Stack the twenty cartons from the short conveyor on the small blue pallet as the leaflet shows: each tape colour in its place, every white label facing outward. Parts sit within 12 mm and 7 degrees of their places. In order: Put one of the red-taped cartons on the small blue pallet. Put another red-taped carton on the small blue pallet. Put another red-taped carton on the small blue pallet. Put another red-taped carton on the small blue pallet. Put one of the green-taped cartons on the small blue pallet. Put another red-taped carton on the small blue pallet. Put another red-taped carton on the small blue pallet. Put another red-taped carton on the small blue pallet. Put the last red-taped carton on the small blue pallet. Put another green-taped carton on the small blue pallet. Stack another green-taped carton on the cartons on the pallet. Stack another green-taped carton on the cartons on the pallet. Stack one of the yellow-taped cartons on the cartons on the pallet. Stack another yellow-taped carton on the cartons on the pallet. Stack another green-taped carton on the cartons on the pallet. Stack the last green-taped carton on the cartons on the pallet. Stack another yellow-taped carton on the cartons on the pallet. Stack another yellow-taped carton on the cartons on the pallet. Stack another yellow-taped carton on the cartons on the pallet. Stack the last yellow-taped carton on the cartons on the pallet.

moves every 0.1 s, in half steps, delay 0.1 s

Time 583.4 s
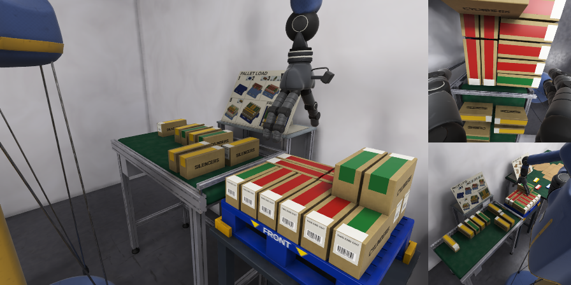C517 R553539409501600500424501436152t500393667i515606668m485606668e510407322

R389524581e533508546
R389524583e539504554
R389524581e542506564
R391524579e545508575
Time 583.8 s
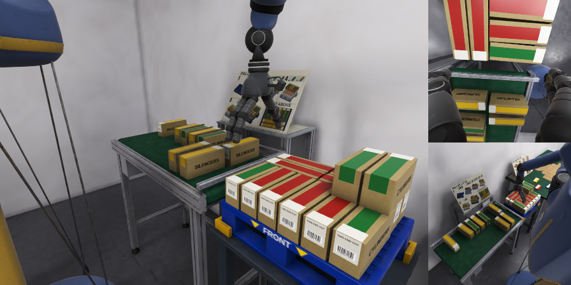C517 R530545426501600500423501436152t500393667i515606668m485606668e518408334

R391524581e549508587
R391524581
R392524577
R396524574
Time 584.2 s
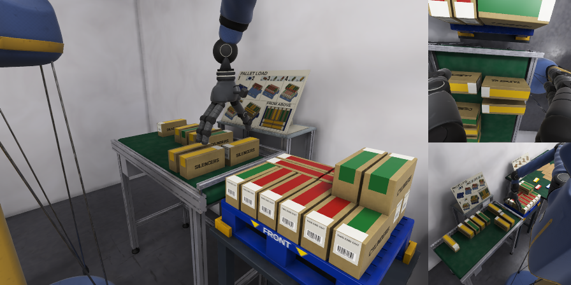C517 R507551442501600500423501436152t500393667i515606668m485606668e529410356

R415524559
R436524542
R463520522
R483514509
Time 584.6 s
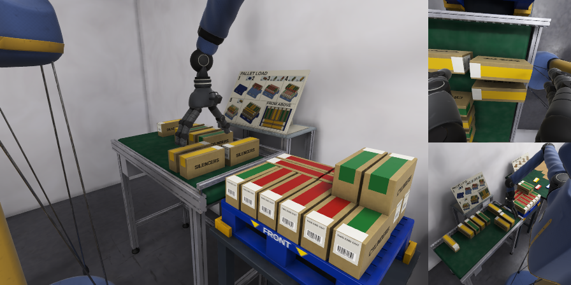C517 R491557454501600500424500436152t500393667i515606668m485606668e534414374

R496506502
hold
hold
hold
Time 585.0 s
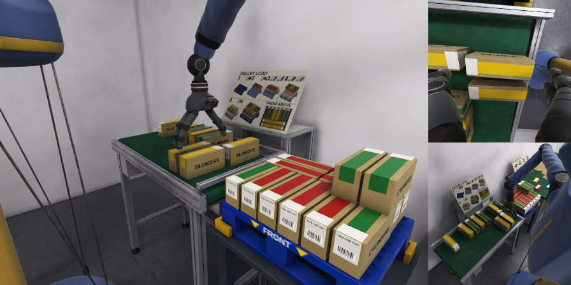C517 R491559455500600500424500435152t500393667i515606668m485606668e535414375

R494504496500502502500
R490514495498502502500e503498512
R487526491496502502500
R488534493496502504500
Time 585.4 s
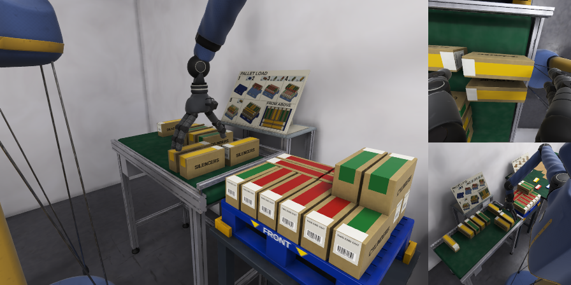C517 R489562454499600499423498436152t500393667i515606668m485606668e535414378

R488538493
R494534494
R496526496
R494518494
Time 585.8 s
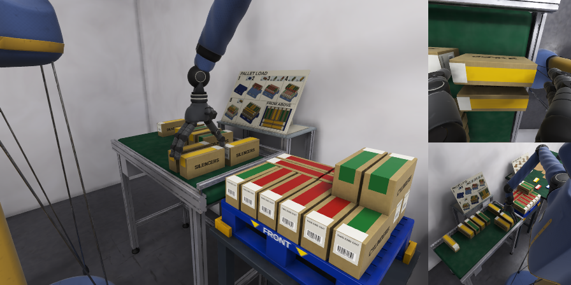C517 R488569453498600499422498437152t500390665i515606668m485606668e536416381

R487514491e498514496
R485510487t500505503e496516492
R483506487e498510494
R483500487t500510506e500500498
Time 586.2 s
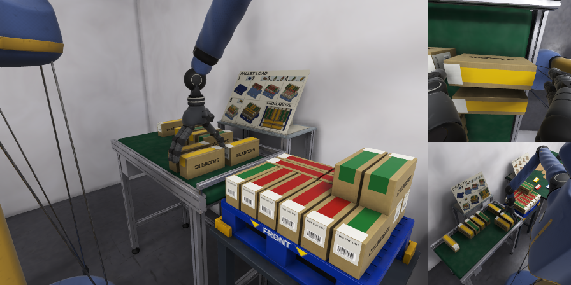C517 R486571451500600500422500437152t500386662i515606668m485606668e535419379

R485490489t500511507
R492478494t500512508
R500468500t500509506
R504464504498500500500t500506503
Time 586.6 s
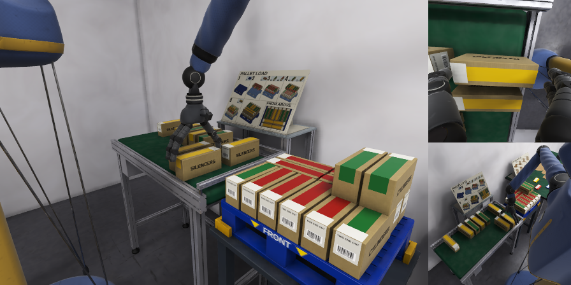C517 R485567450498600499422498437152t500397669i515606668m485606668e535417377

R506466508502500498500t500499499
R509472510502500496500t500495497
R508480508502500498500
Rt500496498
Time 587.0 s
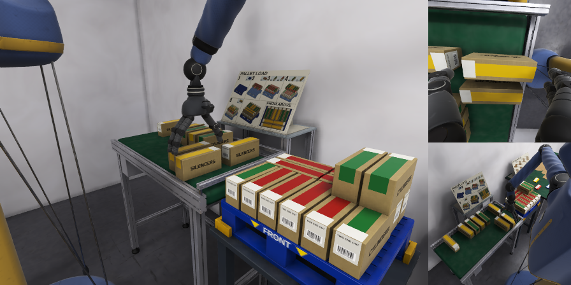C517 R487562452500600500422500437152t500394668i515606668m485606668e535415375

hold
R498498500500500498500
hold
hold
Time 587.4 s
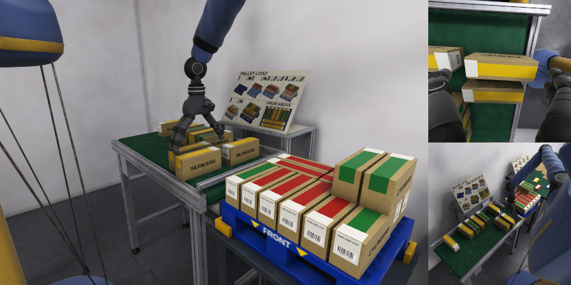C517 R488562452500600500422500437152t500393667i515606668m485606668e535415375

R496502498
R496510496
R494522496
R496532496
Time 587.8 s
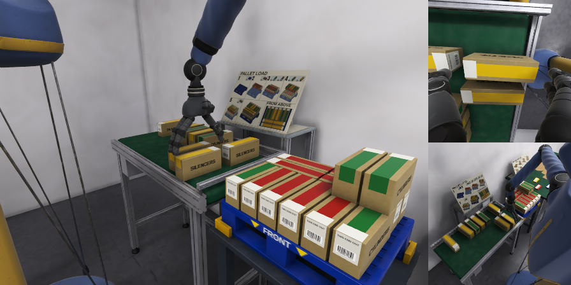C517 R487564452500600500422500437152t500393667i515606668m485606668e535416376

R496538498
R496538500
R496528500
R498514498
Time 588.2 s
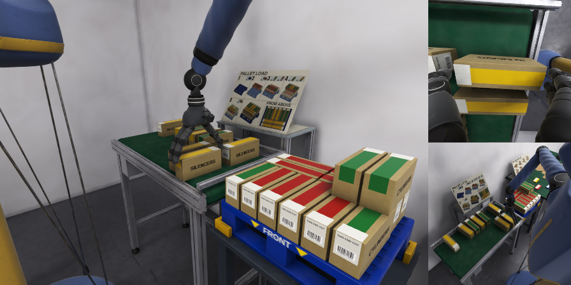C517 R487572452500600500422500437152t500393667i515606668m485606668e535419380

R498504498
hold
hold
hold
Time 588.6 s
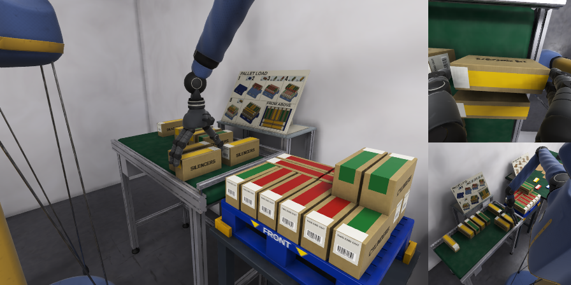C517 R487573452500600500422500437152t500393667i515606668m485606668e535420380

R496498500t500509506i500493505m500493505
Rt500513508i500490507m500489507
R498498500t500513508i500489507m500489507
Rt500502501i500497502m500497502
Rt500509504i500493503m500493503
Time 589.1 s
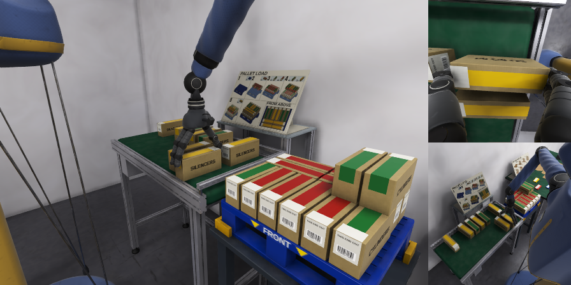C517 R487573452500600500422500437152t500400672i515601672m485600672e535420380

Rt500522508i500484506m500484506
Rt500533510i500476508m500475508
Rt500531510m500476508
Rt500530509i500477508m500476508
R498492498
R496480498t500528509
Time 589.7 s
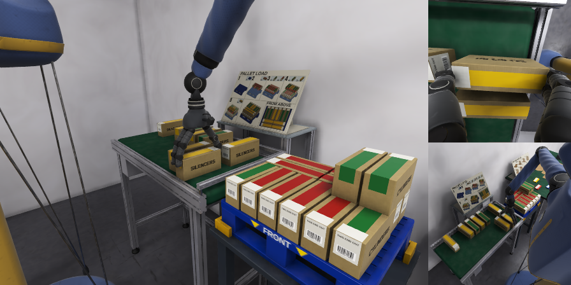C517 R487573452500600500422500437152t500405674i515597673m485597673e535420380

R496452500
R496424500
R500394498
R502380496
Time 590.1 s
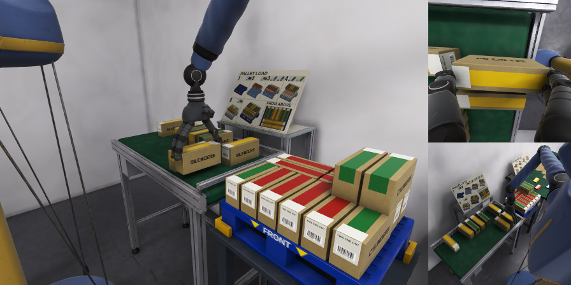C517 R487562452500600500422500437152t500405674i515597673m485597673e534415372

R517386485
R538406474
R567432456
R589456441e451482389
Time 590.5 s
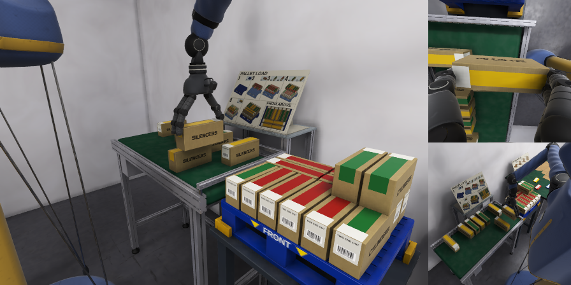C517 R493540448500600501423501437152t500405674i515597673m485597673e528409354

R604470432e445490389
R610476427500498500500
R610480427
R610482425e454496431
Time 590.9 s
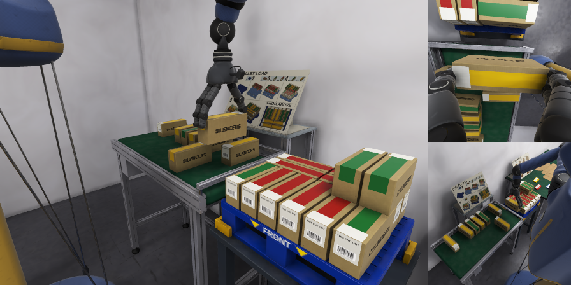C517 R516535434499600501423500436152t500405674i515597673m485597673e518406333

R612478427e460496442
R614478427e465498452
R612478427e476498467
R612480425e480498473
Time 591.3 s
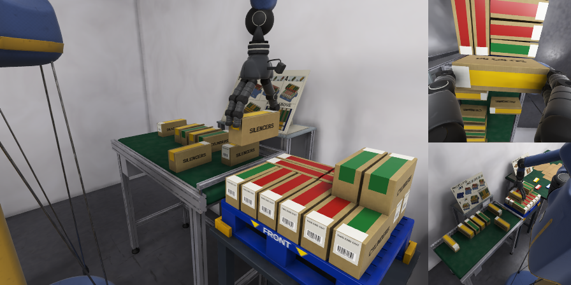C517 R541531418499600501423500436152t500405674i515597673m485597673e510406322

R612478427e489496483
R612478427e491498490
R608480431e502498500
R598484436e506498508
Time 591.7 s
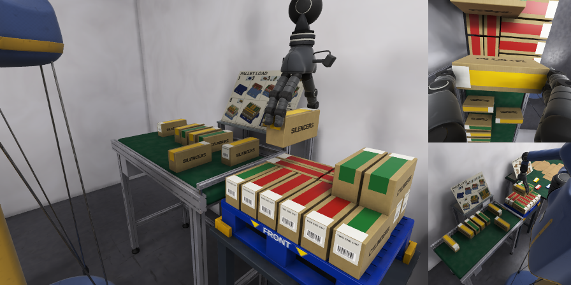C517 R565528403499600501423500436152t500405674i515597673m485597673e508405318

R579492449e511498513
R556498465e513498515
R531504480e515502513
R511506491498498498500
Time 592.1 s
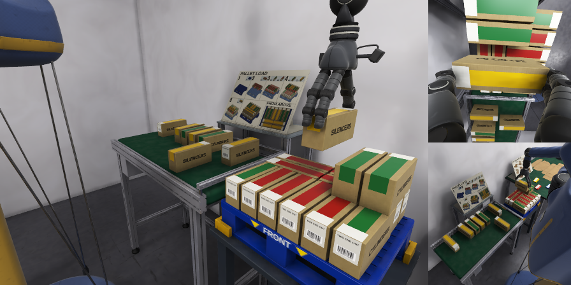C517 R581527393499600501423500436152t500405674i515597673m485597673e509405320

Rt500527508i500477508m500476508
R498500500
hold
hold
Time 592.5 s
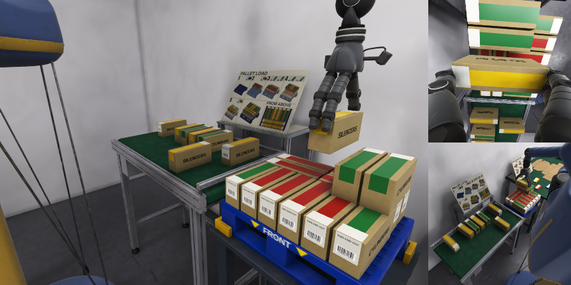C517 R582529393500600500424500435152t500405674i515597673m485596673e509405321

hold
R496504500500502498500
R496516500
R498538498
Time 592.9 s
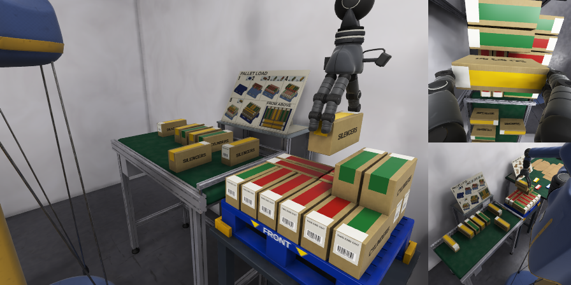C517 R582531393500600500423500436152t500405674i515597673m485596673e510405321

R500556498
R502566498500502500500e522508533
R502566498e524512533
R502556494e518510527
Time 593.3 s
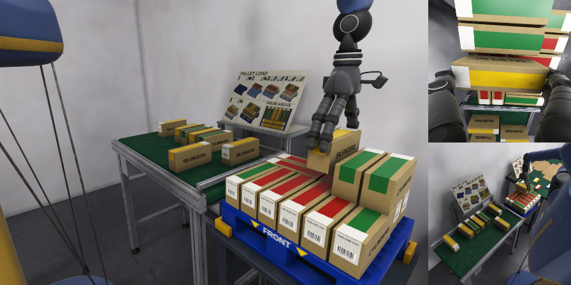C517 R583545393500600499423499437152t500405673i515597673m485596673e513406326

R502542494
R502526494
R498514494
R498506498
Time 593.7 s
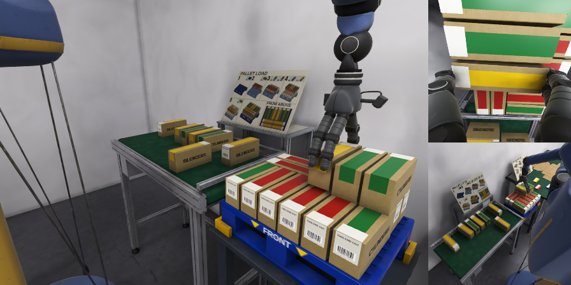C517 R583553391500600500423500437152t500405673i515597673m485596673e515407329

R498502500
hold
hold
Rt500520508i500483507m500482507
R496496498t500507503i500494503m500494503
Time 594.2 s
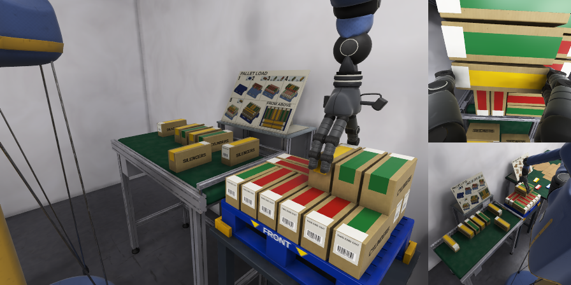C517 R583553391501600500423500437152t500403673i515597673m485597673e515407329

Rt500499500i500501500m500501500
R496496498t500499499i500502498m500502498
R496494500t500499499i500503498m500503498
R496490500t500498498i500503497m500503497
R496482500t500492494i500507495m500508495
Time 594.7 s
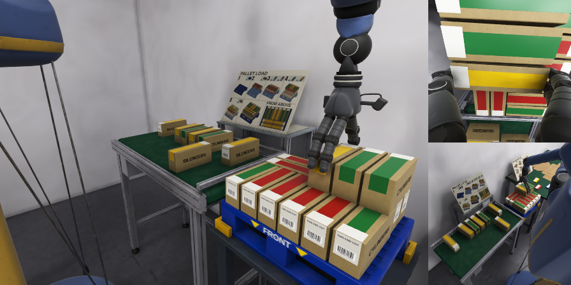C517 R583553392500600500423500437152t500400671i515601671m485601671e515407329

R496470498t500490493i500508494m500509494
R496450498t500493496i500505497m500505497
R492434502i500500501m500500501e487500483
R483432521t500500501
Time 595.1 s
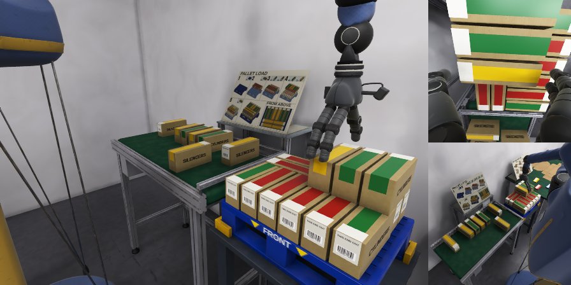C517 R583543392501600500423500437152t500391665i515608666m485608666e512406325

R471446544t500501501
R452466575i500499501
R438488598e526506536
R427500613e531510546
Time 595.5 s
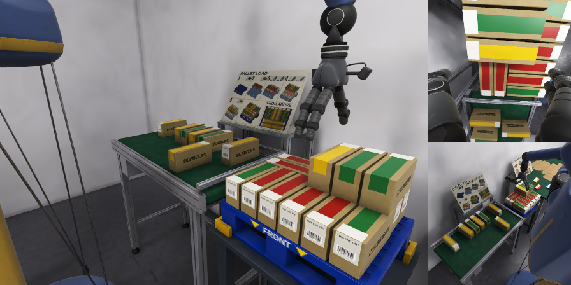C517 R574536405501600500423500437152t500392666i515606668m485606668e513406326

R425504617e537508556
R425508615e540506564
R425510615502498502500
R425510615
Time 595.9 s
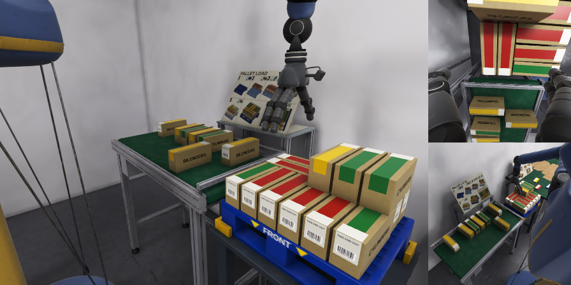C517 R559539430501600500423500437152t500392666i515606668m485606668e521407338

R423512613
R425514613500498500500
R425514613
R425514615
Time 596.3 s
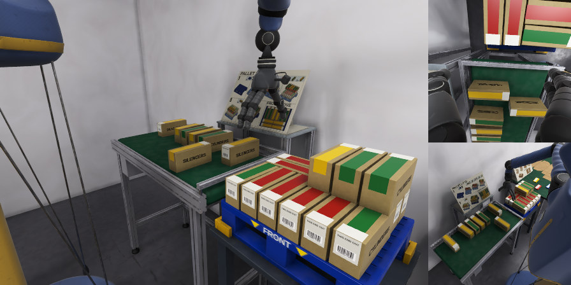C517 R543542454501600500423500436152t500392666i515606668m485606668e530408358

R425514615
R423514613e533506614
R425512613e527506621
R425510617502498500500
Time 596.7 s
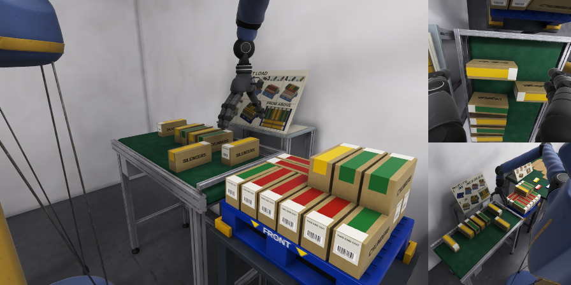C517 R527546478501600500423500436152t500392666i515606668m485606668e536410382

R423514615
R425514613
R425514611500498500500
R425514613
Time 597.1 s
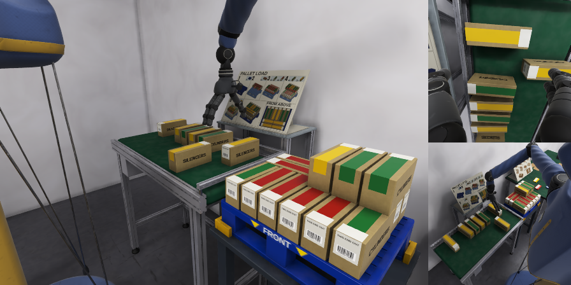C517 R511550502500600500424500435152t500392666i515606668m485606668e538414411

R425514613e488520631
R425516613e482518629
R426514609502498500500e477520620
R439518586e478524594
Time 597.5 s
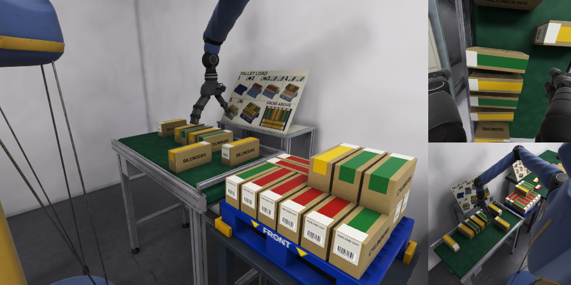C517 R496554526500600499424500434152t500392666i515606668m485606668e534418438

R456518565e480522569
R476518535e486518541
R489512513e493510518
R496506502
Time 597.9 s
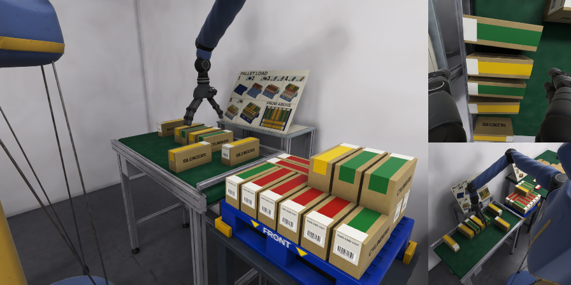C517 R490558535500600499425500434152t500392666i515606668m485606668e531421449

hold
hold
hold
R498506498
R498516498
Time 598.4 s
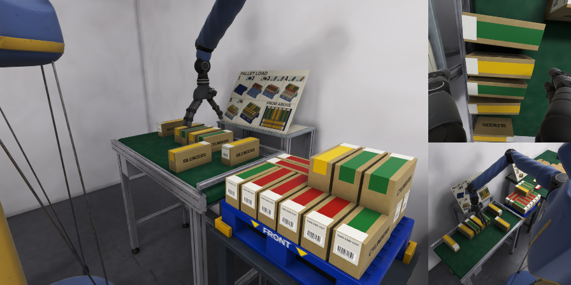C517 R490559535500600500425500434152t500392666i515606668m485606668e531421449

R498530498
R498540498
R498546500
R498544500
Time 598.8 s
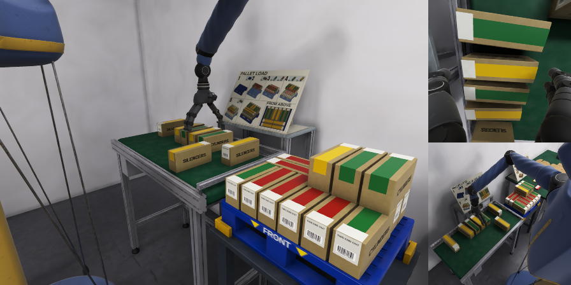C517 R490566535500600500425500434152t500392666i515606668m485606668e530426451

R498534498
R498520500
R498508500
R498500498
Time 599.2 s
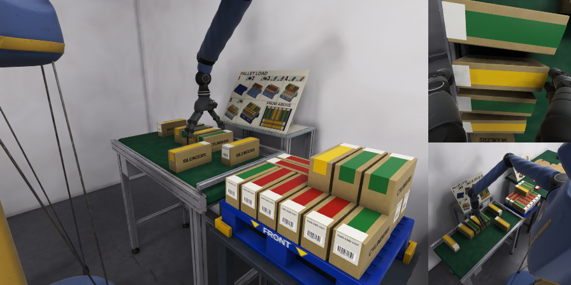C517 R490573535500600500425500434152t500392666i515606668m485606668e529429452

hold
hold
Rt500504503i500496503m500495503
R496498498t500512508i500488508m500488508
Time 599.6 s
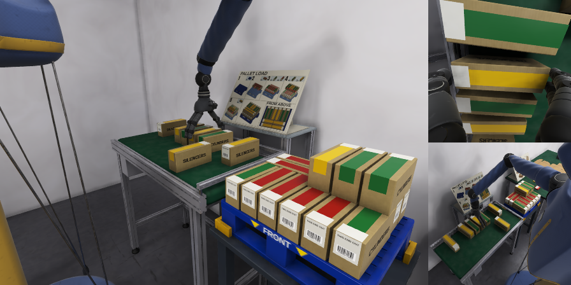C517 R490573535500600500425500434152t500393667i515605669m485605669e529429452

Ri500488508m500488508
R498498500t500512507i500492505m500493505
Rt500504502i500496502m500496502
Rt500515506i500486505m500486505
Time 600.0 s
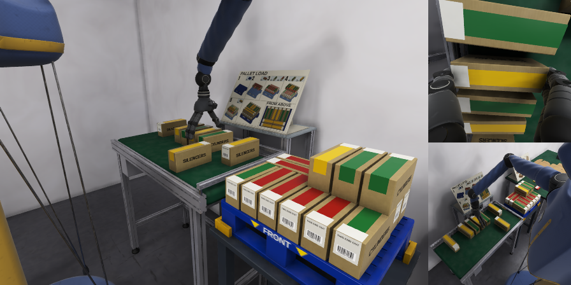C517 R490573535500600500425500434152t500401672i515600673m485600673e529429452

Rt500527509i500476508m500476508
Rt500532510i500472509m500473509
Rm500474509
R498492498
R498480498
R498454500
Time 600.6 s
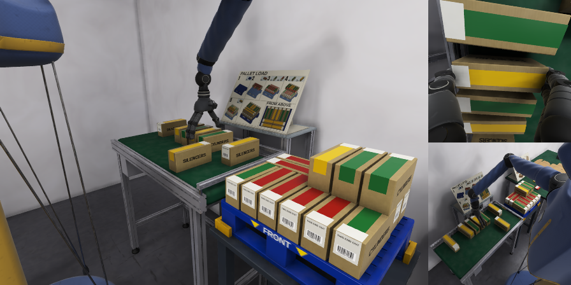C517 R490572535500600500425500434152t500404673i515596674m485596674e529429451

R496424500e510460491
R496394498e513448483
R500380492e515442475
R511388475e517448457
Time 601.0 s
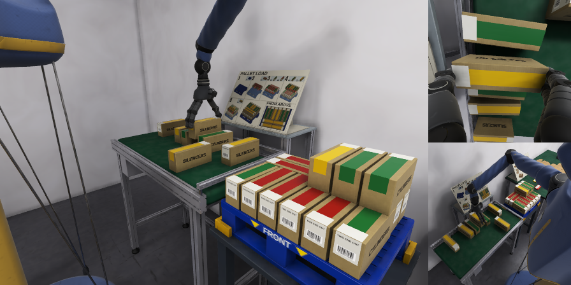C517 R490553535501600501425501434152t500404673i515596674m485596674e532418447

R523406457e518458441
R540434429e521468417
R555456409e522476393
R564474390e519484375
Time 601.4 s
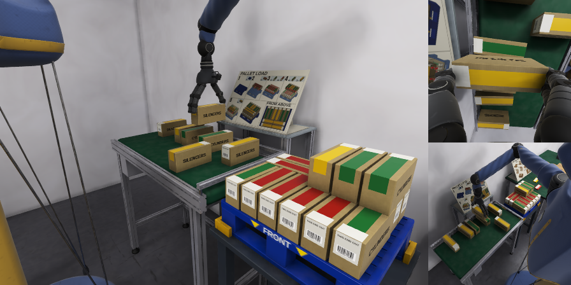C517 R499538521501600501425501434152t500404673i515596674m485596674e537411429

R567480386
R567484382
R567484382
R567484384498502500500
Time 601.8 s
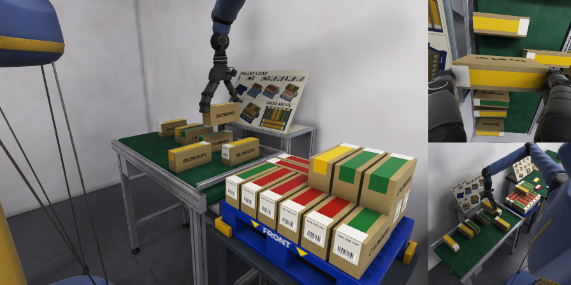C517 R514535497500600501425501434152t500404673i515596674m485596674e538409400

R569484382
R567484384
R567484384
R569484382500502500500
